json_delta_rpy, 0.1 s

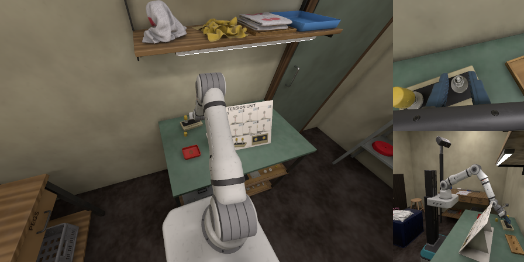R 778 -117 75, 71 -11 -69, -16 -99 0, 30. Base. Head -18 48. Camera 1 126 809, 64 -21 -74, -31 -95 0

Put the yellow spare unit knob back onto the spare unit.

{"arm": {"position": {"x": -5.8, "y": 3.3, "z": 7.3}, "rotation": {"roll": -1.1, "pitch": 1.5, "yaw": 2.0}}}
